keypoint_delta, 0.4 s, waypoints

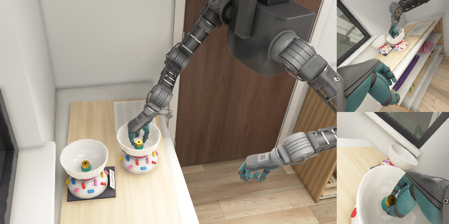R -78 1055 1094, 0 100 0, -89 0 -45, 16, tips 14 24 125, 16 66 125, 7 45 70, -10 41 62. L 340 971 846, 0 100 0, 97 0 -23, 30, tips 15 -25 124, 23 -69 126, 6 -69 125, -10 -40 66. Base. Camera 1183, 3 63 78, 100 -4 0

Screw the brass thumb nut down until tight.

R500500500495500498503500502t484504500i514496500m500500499r500500500 L500500500504500499495500501t500500500i500499500m500499500r500500500 B500500500
